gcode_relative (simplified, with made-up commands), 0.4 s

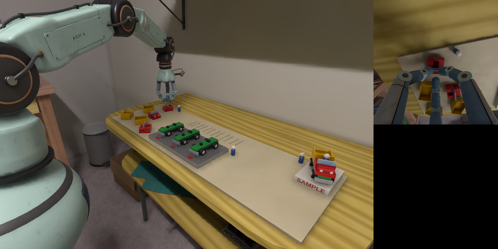R 594 329 69, 0 0 -100, -66 -75 0, 15, tips 0 -16 147, 13 7 147, -13 8 146. Base. Camera -1 -508 384, 59 69 -41, 75 -66 -2

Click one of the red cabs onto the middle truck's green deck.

G91 G1 X-0.7 Y0.7 Z-20.3 A0.0 B0.0 C0.0 S14.9
